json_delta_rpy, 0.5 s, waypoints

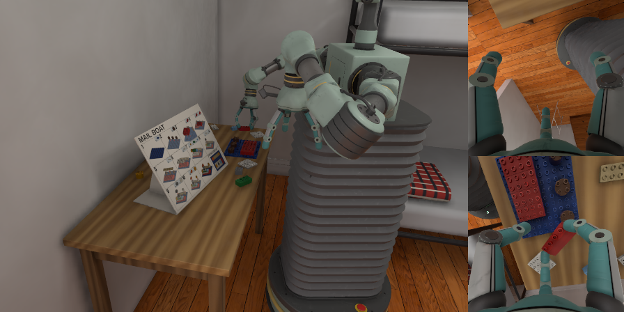R 366 -452 91, 9 27 -96, 56 -81 -18, 63, tips 0 -36 146, 36 19 147, -36 19 147. L 300 285 343, 0 0 -100, 0 -100 0, 142, tips 0 82 147, 71 -41 147, -71 -41 147. Base. Camera 482 1143 714, -3 -90 -44, -100 2 2

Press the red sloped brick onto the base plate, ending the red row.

{"right": {"position": {"x": -13.7, "y": 23.8, "z": -4.4}, "rotation": {"roll": 9.1, "pitch": 11.2, "yaw": -25.6}, "grip": 0.34, "thumb": {"thumb_x": 0.0, "thumb_y": -0.2, "thumb_z": 0.1}, "index": {"index_x": -44.1, "index_y": -6.8, "index_z": -18.0}, "middle": {"middle_x": 44.0, "middle_y": -6.0, "middle_z": -17.0}}, "left": {"position": {"x": 0.1, "y": 1.0, "z": -0.3}, "rotation": {"roll": -0.3, "pitch": 0.1, "yaw": 0.0}}, "base": {"forward": -0.1, "left": 0.0, "turn_left": 0.0}}
